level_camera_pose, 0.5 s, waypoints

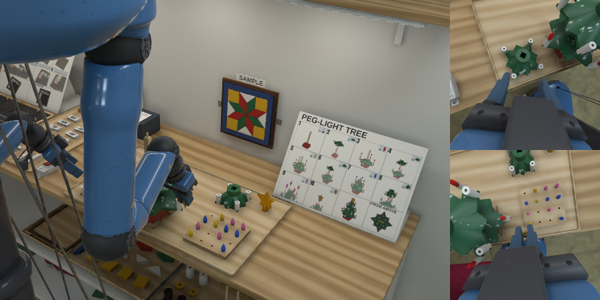R -77 830 1096, 22 91 35, 85 0 -53, 12. L -435 848 1264, 52 81 28, 47 0 -88, 62. Base. Camera 989, 2 52 85, 100 -4 0
R481707524522591535585500447012 L391712566552581528547500412062 B500500500

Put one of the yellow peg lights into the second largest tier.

R459698533522591535585500447000
